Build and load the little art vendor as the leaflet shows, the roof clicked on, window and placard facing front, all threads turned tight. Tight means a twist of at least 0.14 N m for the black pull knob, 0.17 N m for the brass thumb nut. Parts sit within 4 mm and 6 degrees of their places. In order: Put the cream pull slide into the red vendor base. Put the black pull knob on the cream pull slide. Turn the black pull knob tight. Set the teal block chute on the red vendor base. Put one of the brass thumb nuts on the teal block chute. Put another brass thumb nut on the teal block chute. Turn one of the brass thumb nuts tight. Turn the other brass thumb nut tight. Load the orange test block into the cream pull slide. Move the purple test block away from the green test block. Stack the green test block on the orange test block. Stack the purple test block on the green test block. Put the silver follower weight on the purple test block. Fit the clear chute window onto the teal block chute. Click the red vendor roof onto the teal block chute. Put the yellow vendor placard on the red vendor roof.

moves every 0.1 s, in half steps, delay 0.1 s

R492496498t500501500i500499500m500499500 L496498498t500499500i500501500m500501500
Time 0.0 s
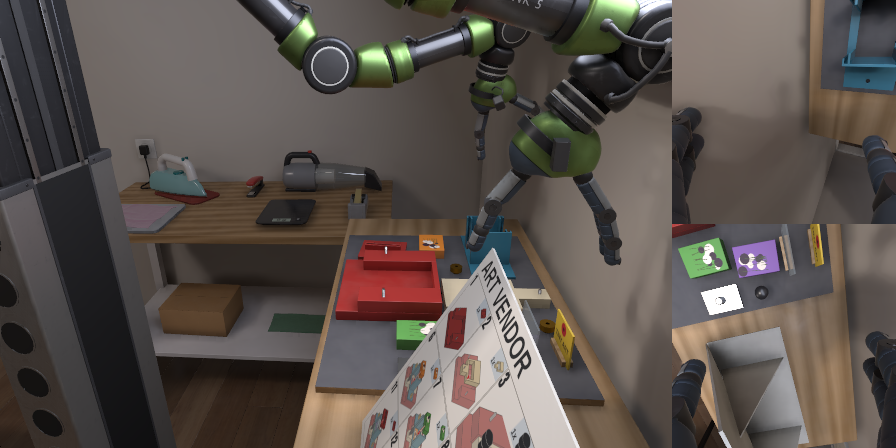C523 R558566377499600500597500475126t500425646i512574647m488574647e495474376 L593566503548588504415545526126t500575645i512426647m488426647e495522491

R504500502504492494500t500509500i500491500m500491500 L488502491502506496500t500491500i500509500m500509500
R522504509509480484500t500512500i500488500m500488500 L473510481506516488500t500488500i500512500m500512500
R535508517515470475500t500511500i500489500m500489500e478570503 L459516466509528484500t500489500i500511500m500511500
R537504521517462471500t500510499i500490499m500490499e474572503 L452514452511536484500t500489500i500511500m500511500
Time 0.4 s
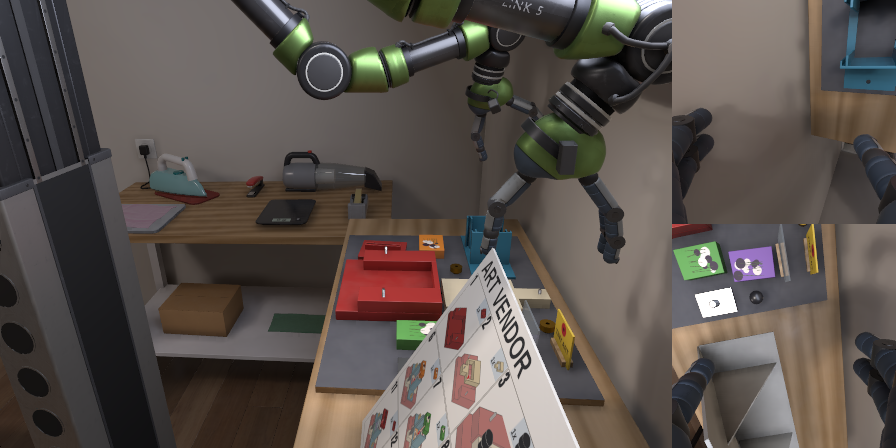C523 R562567378506600505598495484109t500436646i512562647m488562647e494480377 L590567500552585503419548534110t500564646i512437647m488437647e489527490

R535504523517460469500t500511500i500489500m500489500 L452512444513540485500t500489500i500511500m500511500
R535500521517458469500t500511500i500489500m500489500 L453512440515542487500t500489500i500511500m500511500
R535498525517452465500t500512500i500488500m500488500 L459516428520550491500t500489500i500511500m500511500
R533492531518440461500t500511500i500489500m500489500 L464520409524562497500t500489500i500511500m500511500
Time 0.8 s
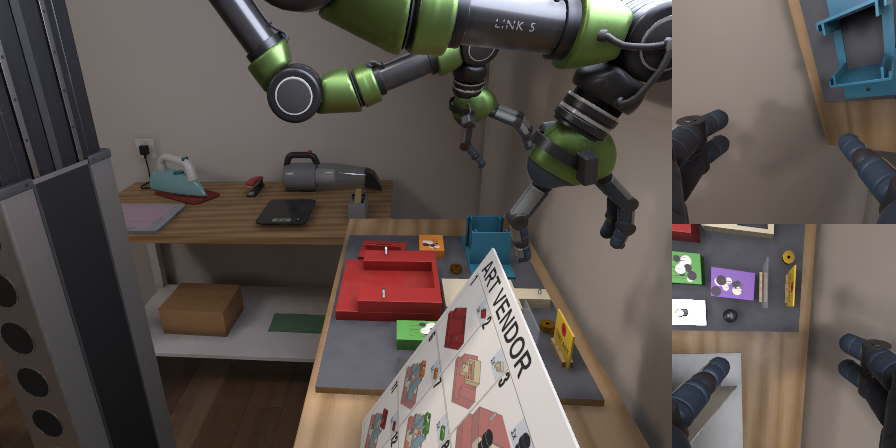C523 R570568382521596518597477507084t500449646i512550647m488550647e491489377 L582570490559581496435550557085t500551646i512450647m488450647e476535486

R523488535518428457500t500511500i500489500m500489500 L471524391528572503500t500489500i500511500m500511500
R512480538516418455500t500511500i500488500m500488500 L479530377532578511500t500489500i500511500m500511500
R491474536510412456500t500512500i500488500m500488500 L487532368535580517500t500489500i500511500m500511500
R471470533506408458500t500512500i500488500m500488500 L490534364537580523500t500492499i500507499m500507499
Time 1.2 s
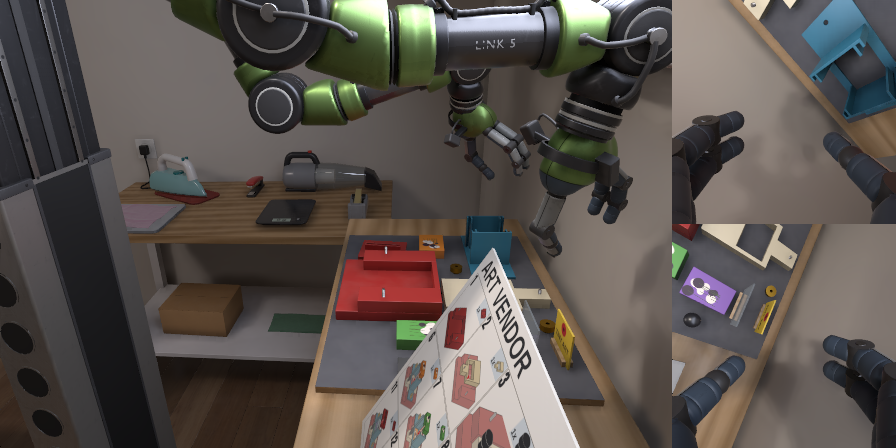C523 R574566389531588537580455540061t500461646i512538647m488538647e485500378 L579574473552584487462537585062t500540646i512461647m488461647e472537481

R451466528500406460500t500504499i500497499m500497499 L492532364539580524500t500498500i500502500m500502500
R431464521494404462500t500516496i500487497m500487497 L492530364541578528500t500493498i500506499m500506499
R412464514489404464500t500503499i500498499m500498499 L489524374539572526500t500481495i500514497m500514497
R394464504483404467500t500515496i500489498m500489498 L488514396533558523500t500495499i500504499m500504499
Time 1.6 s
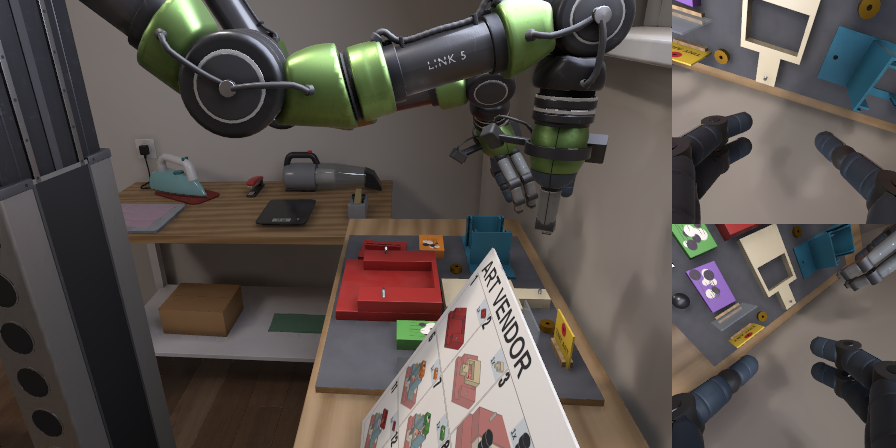C523 R563559394523581554527441576033t500475644i512526645m488526645e470520379 L577581447529595489508509599041t500529644i512470646m488470646e479531468

R380462493477404469500t500496502i500502502m500502502 L489506428523540517500t500505502i500497501m500497501
R365460484473406471500 L492500462t500511503
R357458476467408475500 L496500488504508504500
R348456466461410478500i500502500m500502500 L496500500
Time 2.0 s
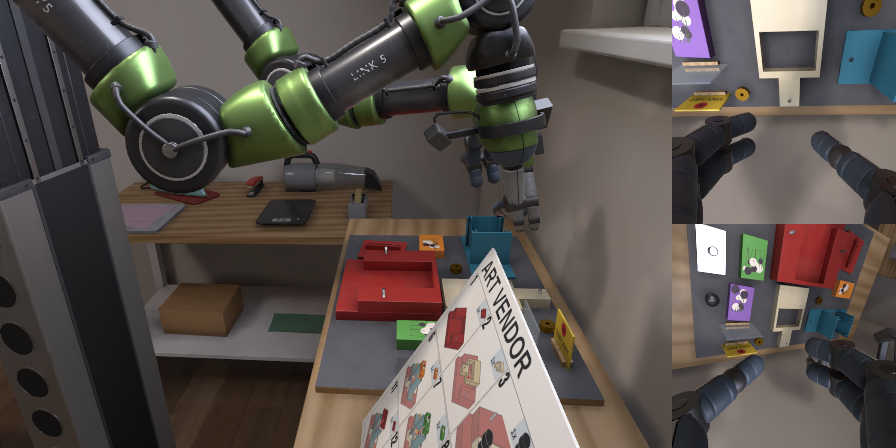C523 R541553391508586550471454584037t500473645i512527647m488527647e453533380 L576582437520598495525500597048t500533646i512468647m488468647e482528462

R346454458457416482500
R348452450455422484500
R350450446453428486500
R351446442451432488500
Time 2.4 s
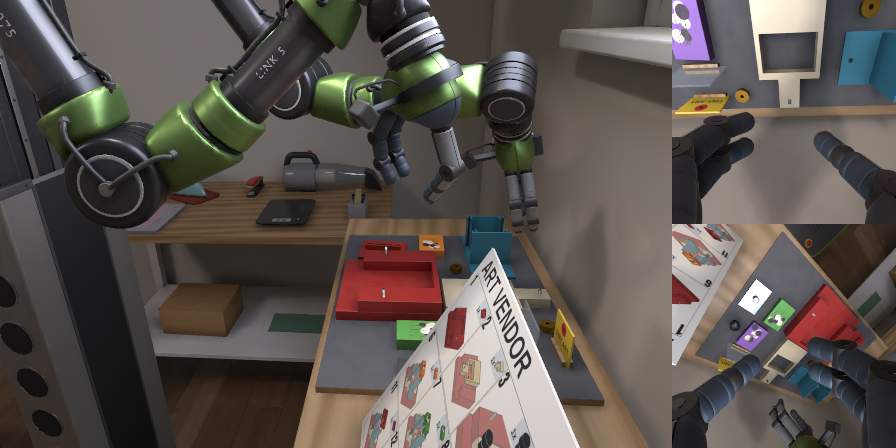C523 R515545383500596527430481569039t500472646i512527647m488527647e434541381 L576582437520598495525500597049t500534646i512468647m488468647e482528462

R364446444454442492500
R388454453462454496500
R423466467472470497500
R459482484
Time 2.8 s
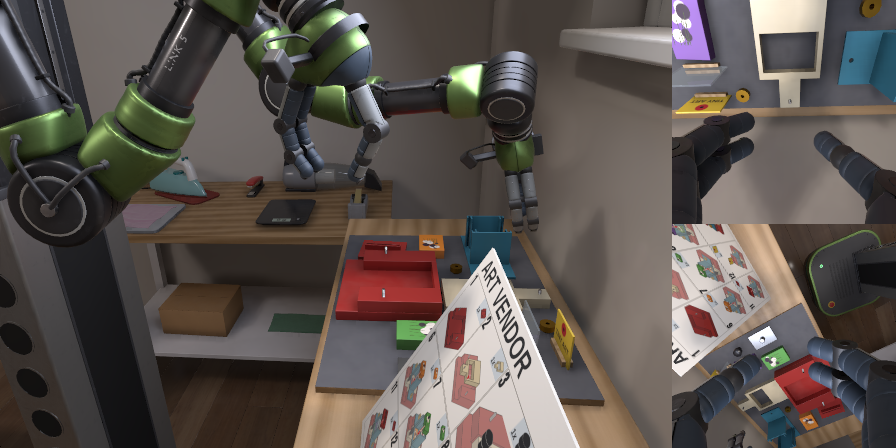C523 R496538374500600504413498549039t500472646i512527647m488527647e423545381 L576582437520598495525500597049t500534646i512468647m488468647e482528462

R484492495494494500500
hold
hold
hold
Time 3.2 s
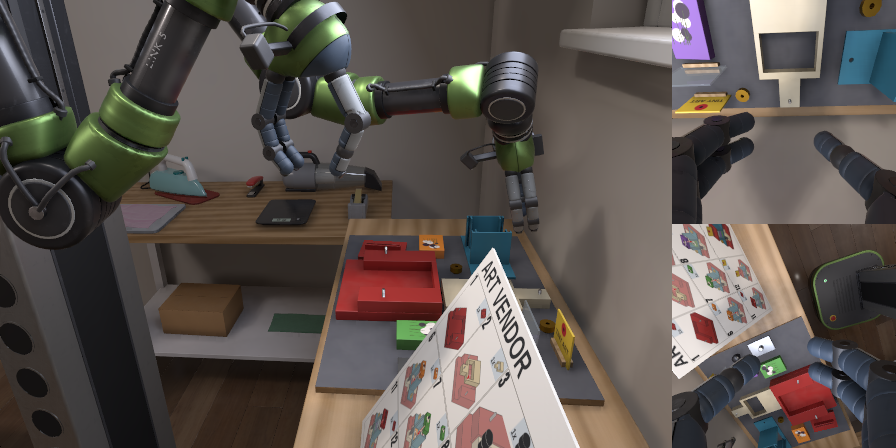C523 R493537373500600500411500545039t500472646i512527647m488527647e419545381 L576582437520598495525500597049t500534646i512468647m488468647e483527462

hold
hold
R496498502 L494496502
R496498502
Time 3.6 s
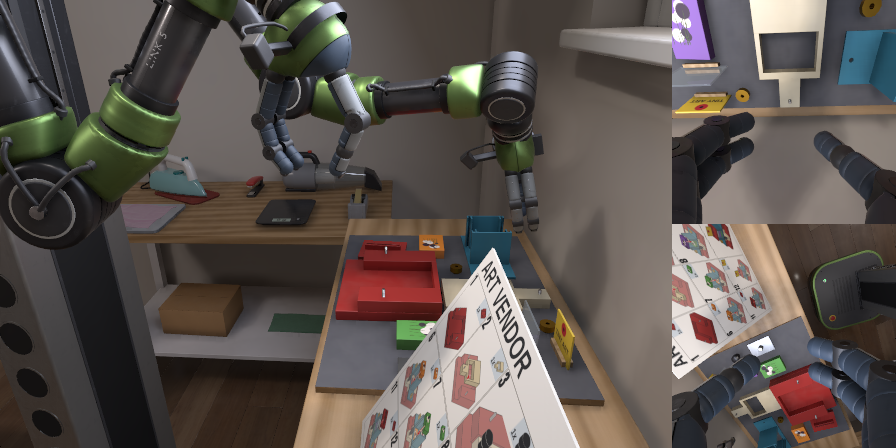C523 R493536373500600500411500545039t500472646i512527647m488527647e419545381 L576582437520598495525500597049t500534646i512468647m488468647e482528462

hold
hold
hold
B502492507
B505478519
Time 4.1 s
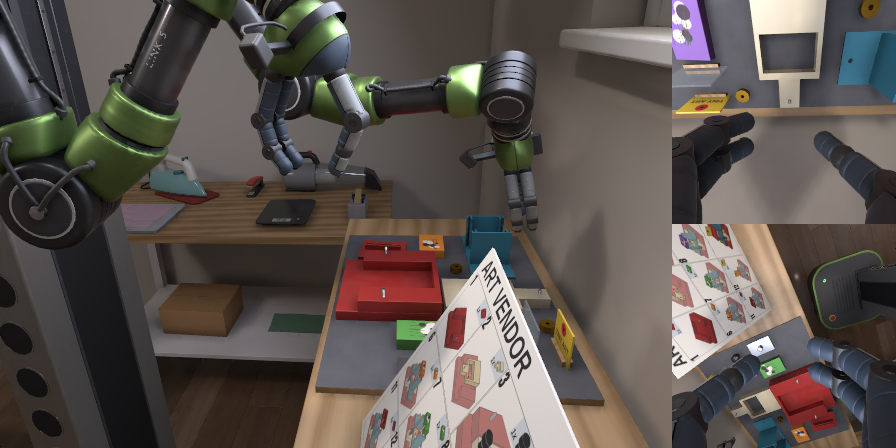C523 R492536373500600500411500545039t500472646i512527647m488527647e419545381 L575582438520598495525500597049t500534646i512468647m488468647e482528462

B508463531
B510456537
B510456537
B508465530
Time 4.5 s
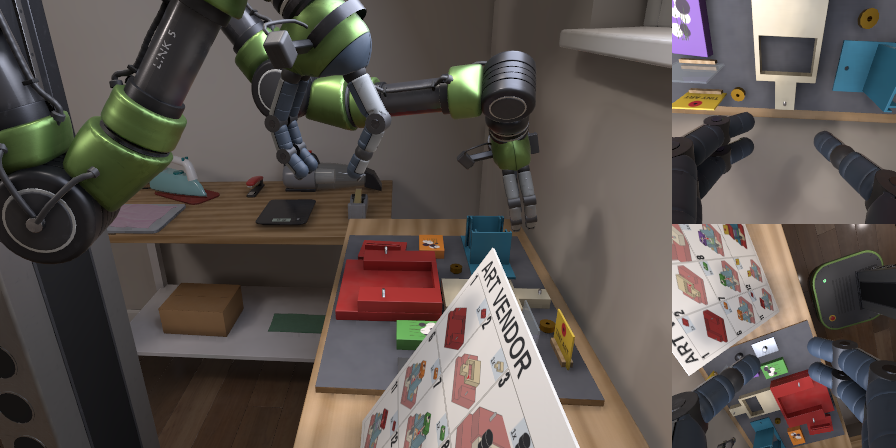C523 R498536366500600500407500537039t500472646i512527647m488527647e423545369 L574582438521598497516500599049t500534646i512468647m488468647e480528455

B504480517
hold
hold
hold
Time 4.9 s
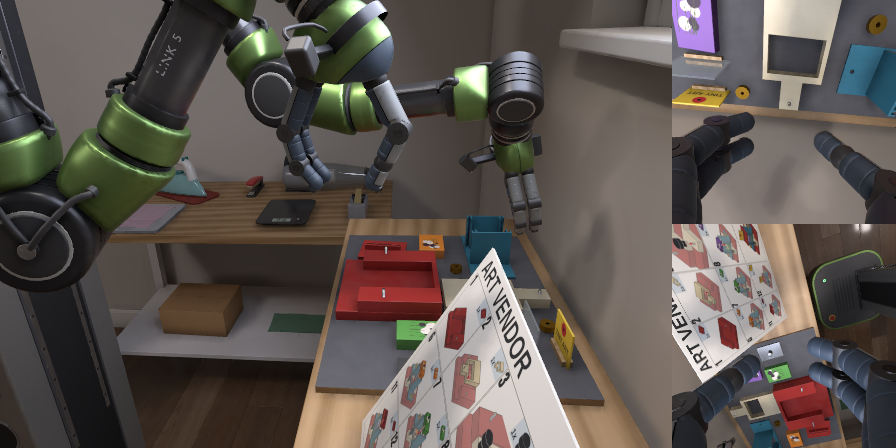C523 R501536363500600500406500533039t500472646i512527647m488527647e427545361 L574582438521598498512500599049t500534646i512468647m488468647e478528450

hold
hold
hold
hold
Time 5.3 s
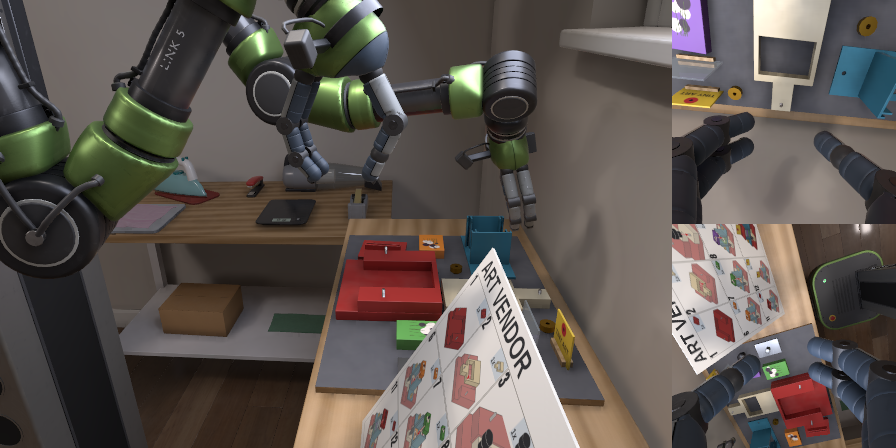C523 R500536364500600500406500533039t500472646i512527647m488527647e427545362 L574582439521598497512500599049t500534646i512468647m488468647e478528451

L498498500
hold
hold
hold
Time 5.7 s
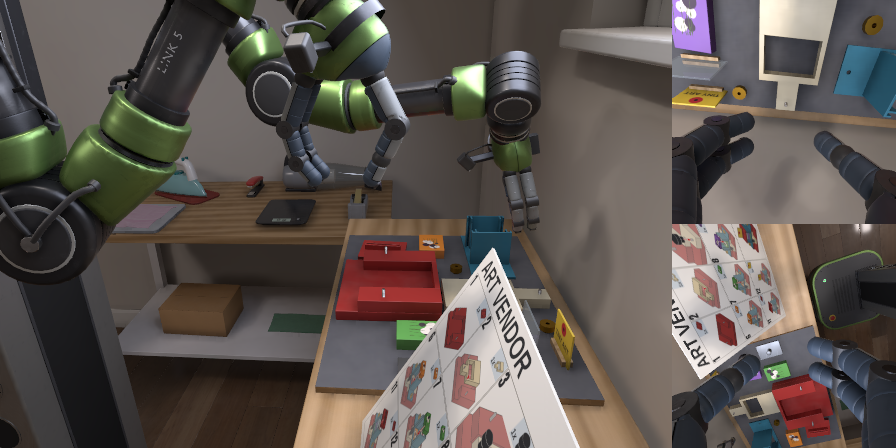C523 R500536363500600500406500533039t500472646i512527647m488527647e427545361 L574582438521598498512500599049t500534646i512468647m488468647e478528450

hold
L498500498
R498510498e502510500 L498508498e504508498
R498524500e502526500 L498524500e504524498
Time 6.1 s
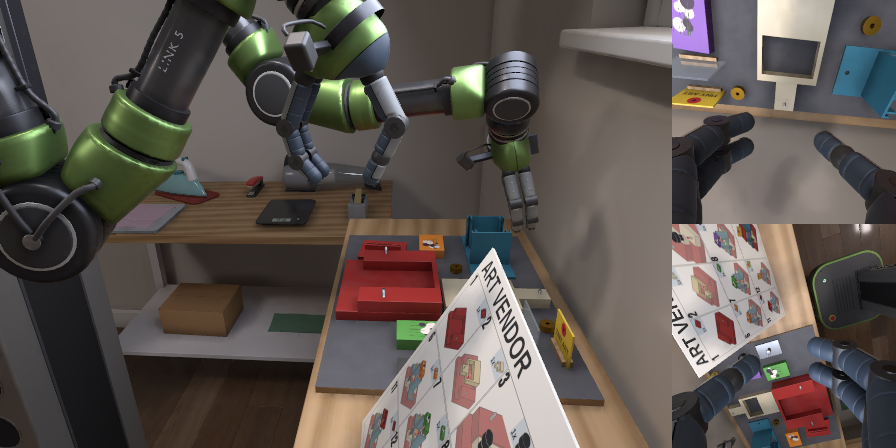C523 R500536363500600500406500533039t500472646i512527647m488527647e427545361 L574582438521598498512500599049t500534646i512468647m488468647e478528450

R496544502e500542500 L498542502e502540498
R498558502e494552499 L498556502e502548498
R498562502e492554499 L498562502e502550498
R498556500e496552500 L498556500e502550498
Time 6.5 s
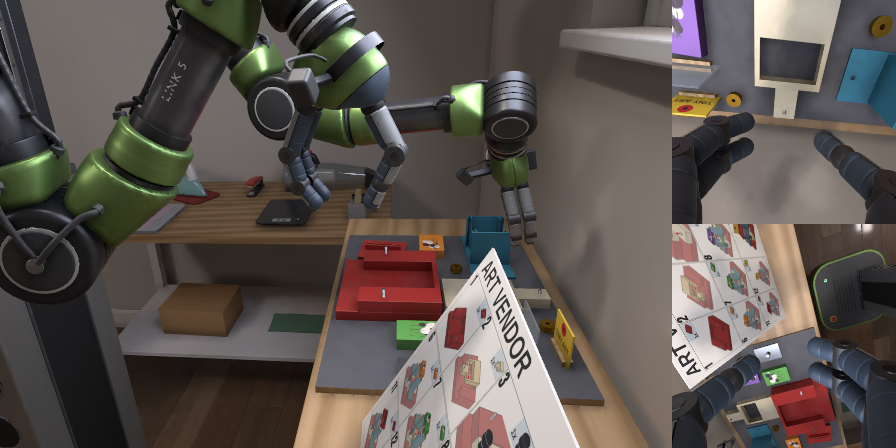C523 R500544363500600500406500533039t500472646i512527647m488527647e426551361 L574590438521598498512500599049t500534646i512468647m488468647e478534450

R498550500e500552500 L498552500e502548498
R498548500e504550500 L496548500e502548498
R498550500e502550500 L496548500e502548498
R498546502e506550501 L498546502e502548498
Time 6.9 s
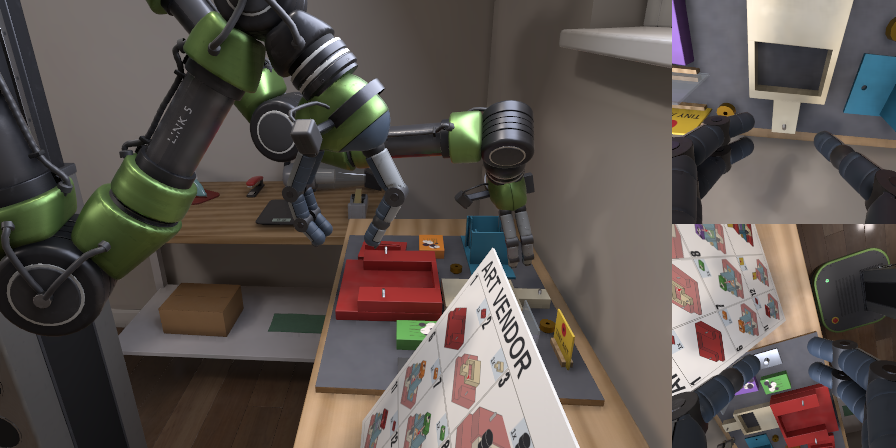C523 R500555363500600500406500533039t500472646i512527647m488527647e425562361 L574601438521598498512500599049t500534646i512468647m488468647e478545450

R498536502e514548501 L498536502e504548498
R498520502e516534501 Le504532500
hold
hold
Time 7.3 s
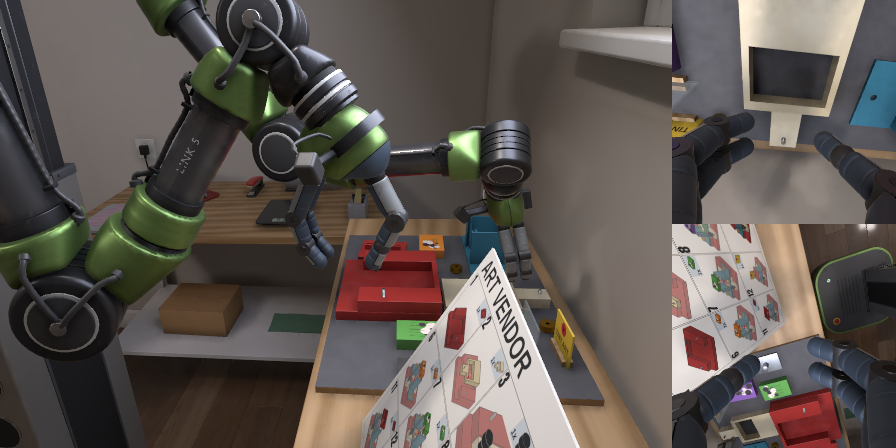C523 R501560363500600500406500533039t500472646i512527647m488527647e427568361 L574605438521598498512500599049t500534646i512468647m488468647e478551450

hold
R496500500
hold
L500502500
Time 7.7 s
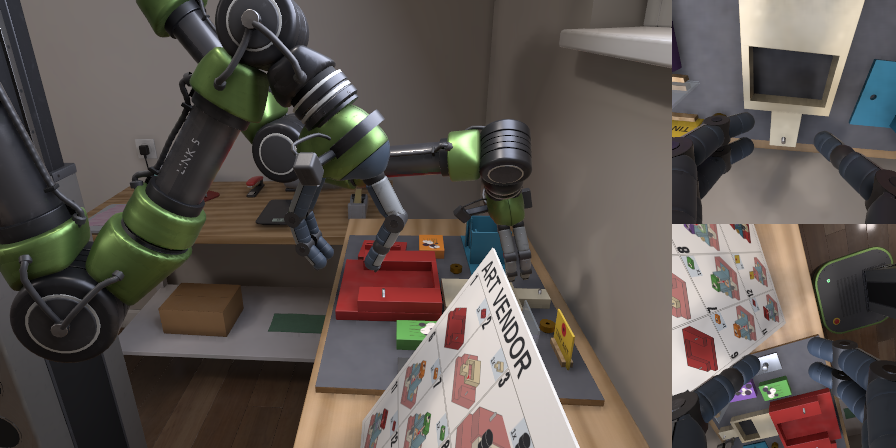C523 R500560363500600500406500533039t500472646i512527647m488527647e427569361 L574605438521598498512500599049t500534646i512468647m488468647e478551450

L512514499
L526528498
L544550498500502500500
L552568499
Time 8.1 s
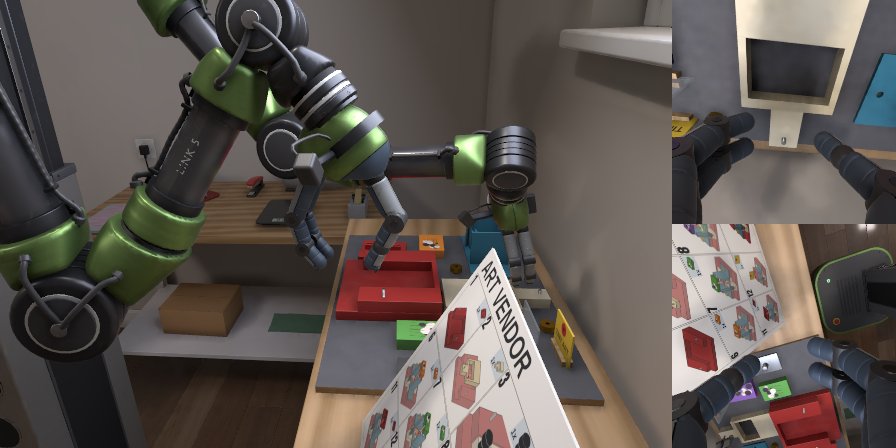C523 R500560363500600500406500533039t500472646i512527647m488527647e427569361 L577608438521598498512500599049t500534646i512468647m488468647e480550450

L538570500
L518560502
L502536502
L496516502
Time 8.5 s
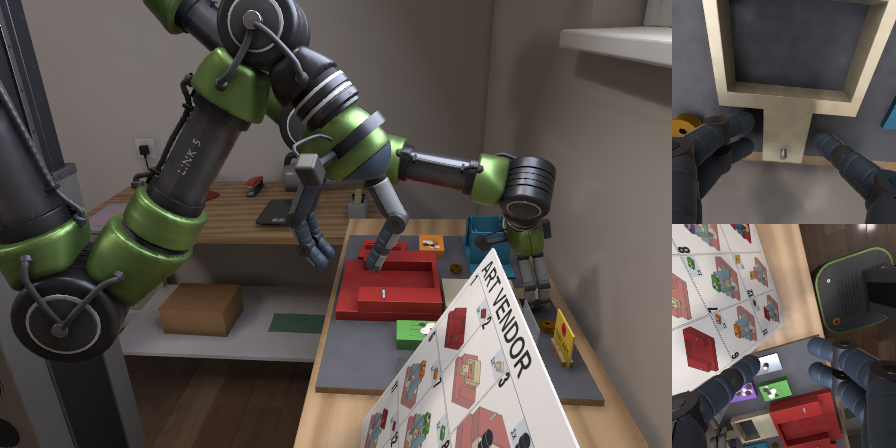C523 R501560363500600500406500533039t500472646i512527647m488527647e427569361 L584621438520598498513500599049t500534646i512468647m488468647e491540447

hold
Lt500496500i500504500m500504500
Lt500488500i500512500m500512500
Lt500491498i500507499m500507499
